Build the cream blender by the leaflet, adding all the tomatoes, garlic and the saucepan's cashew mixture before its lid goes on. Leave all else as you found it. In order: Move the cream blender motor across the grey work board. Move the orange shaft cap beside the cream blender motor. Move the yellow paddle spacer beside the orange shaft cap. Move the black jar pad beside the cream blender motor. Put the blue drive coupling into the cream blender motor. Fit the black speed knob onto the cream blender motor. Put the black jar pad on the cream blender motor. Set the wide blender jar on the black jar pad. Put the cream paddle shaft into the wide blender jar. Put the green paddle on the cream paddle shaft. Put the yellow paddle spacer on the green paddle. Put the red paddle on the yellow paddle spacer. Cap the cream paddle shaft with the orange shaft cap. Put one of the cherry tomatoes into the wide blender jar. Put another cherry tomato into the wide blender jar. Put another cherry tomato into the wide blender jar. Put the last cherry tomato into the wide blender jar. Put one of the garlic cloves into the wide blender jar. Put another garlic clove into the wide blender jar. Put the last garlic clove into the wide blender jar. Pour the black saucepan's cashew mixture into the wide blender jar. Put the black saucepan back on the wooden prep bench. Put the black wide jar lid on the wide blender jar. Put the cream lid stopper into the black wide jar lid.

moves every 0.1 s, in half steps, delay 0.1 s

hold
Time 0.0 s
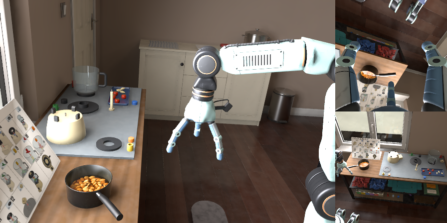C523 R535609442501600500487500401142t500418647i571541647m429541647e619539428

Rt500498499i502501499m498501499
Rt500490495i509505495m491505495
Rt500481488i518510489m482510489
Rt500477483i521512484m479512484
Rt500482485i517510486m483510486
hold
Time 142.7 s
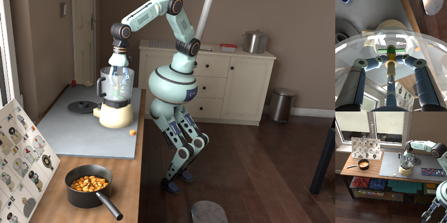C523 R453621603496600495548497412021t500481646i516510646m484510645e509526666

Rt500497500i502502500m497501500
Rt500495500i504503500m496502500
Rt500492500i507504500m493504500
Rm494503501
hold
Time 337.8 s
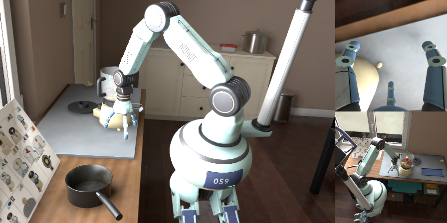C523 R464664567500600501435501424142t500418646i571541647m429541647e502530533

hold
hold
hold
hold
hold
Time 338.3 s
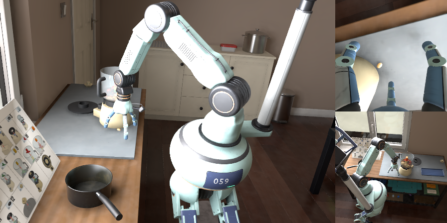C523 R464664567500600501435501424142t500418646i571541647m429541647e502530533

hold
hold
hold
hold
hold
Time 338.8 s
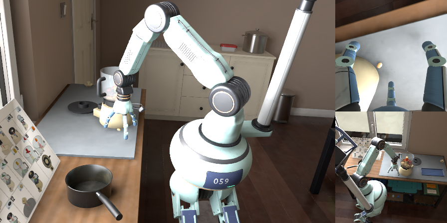C523 R464664567500600501435501424142t500418646i571541647m429541647e502530533

hold
hold
hold
hold
hold
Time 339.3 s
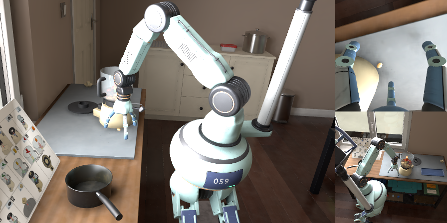C523 R464664567500600501435501424142t500418646i571541647m429541647e502530533

hold
hold
hold
hold
hold
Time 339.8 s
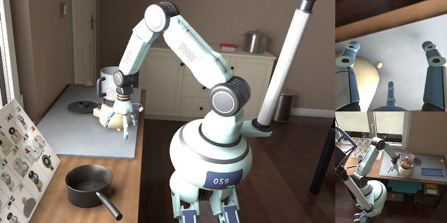C523 R464664567500600501435501424142t500418646i571541647m429541647e502530533

hold
hold
hold
hold
hold
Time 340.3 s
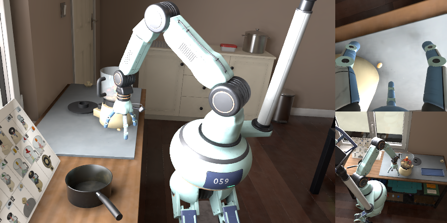C523 R464664567500600501435501424142t500418646i571541647m429541647e502530533

hold
hold
hold
hold
Rt500506500i495497500m505497500
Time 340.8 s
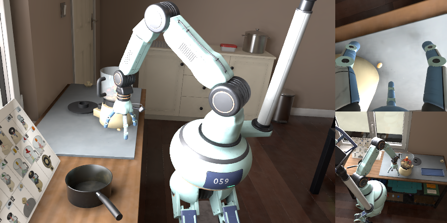C523 R464664567500600501435501424142t500418646i571541647m429541647e502530533

Rt500513500i489494500m510494500
Rt500512500m510494500
Rt500510500i491495500m509495500
Rt500506500i491495500m509495500
Rt500505500i491494500m509495500
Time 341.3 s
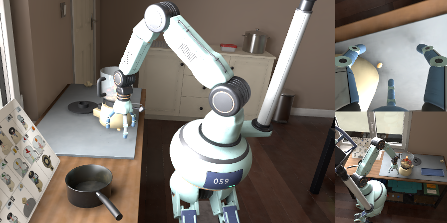C523 R464664567500600501435501424122t500431647i560535647m440535647e502530533

Rt500505500i491495500m509495500
Rt500506500i491495500m509495500
Rt500507500i490495500m509494500
Rt500508500i490494500m510494500
Rt500508500i490494498m510494498
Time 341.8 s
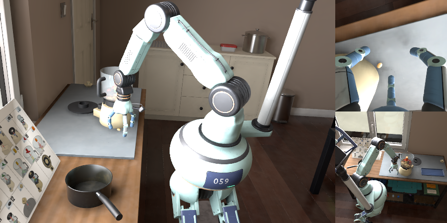C523 R464664567500600501435501424095t500441647i546527647m454527647e502530533

Rt500508500i490494493m510494493
Rt500508500i490494489m510494489
Rt500509499i490494488m511494488
Rt500512493i490494492m510495492
Rt500512490i490494496m510495496
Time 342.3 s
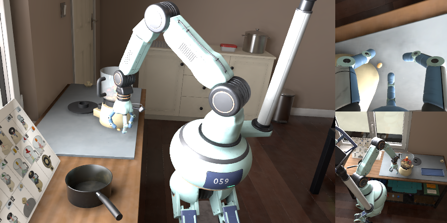C523 R464664567500600501435501424061t500453647i530517637m470517637e502530533

Rt500512488i492495499m508495499
Rt500511491i495497499m505497499
Rt500508495
Rt500506499
Rt500505500
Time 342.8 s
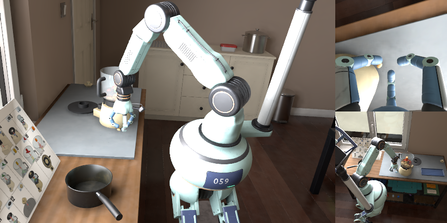C523 R464664567500600501435501424034t500470633i520511633m480512633e502530533

Rt500505500
hold
hold
hold
hold
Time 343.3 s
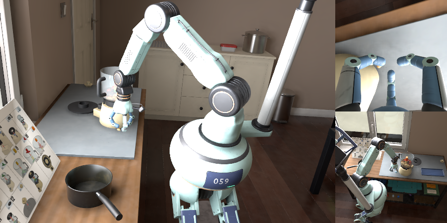C523 R464664567500600501435501424029t500478632i520511632m480511632e502530533

hold
hold
hold
hold
hold
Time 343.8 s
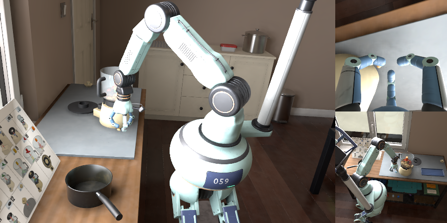C523 R464664567500600501435501424029t500478632i520511632m480511632e502530533

hold
hold
hold
hold
R497500503501500501500
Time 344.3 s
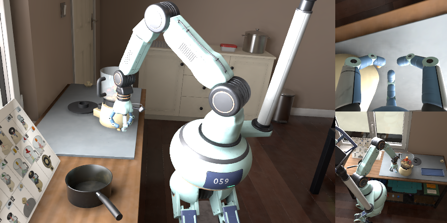C523 R464664567500600501435501424029t500478632i520511632m480511632e502530533

R496500504504502501500
R496502504
R496502504504502501500
R496502504504502501500
R496502504
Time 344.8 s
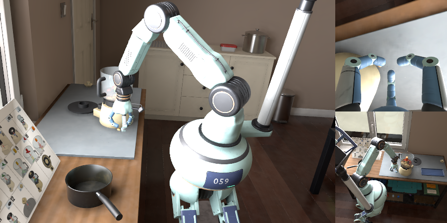C523 R463664568499600504434502425029t500478632i520511632m480511632e501531532

R496502504504502501500
R496502504
R496502504504502501500
R495502506
R496502504501502501500
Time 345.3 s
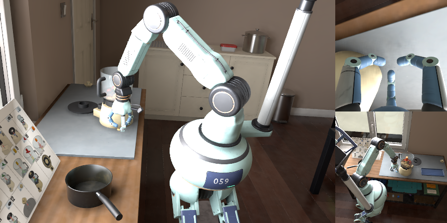C523 R462665569498600507433504426029t500478632i520511632m480511632e501531532

R496502504504504501500
R496502504
R496502504504502501500
R495502506504502501500
R496502504
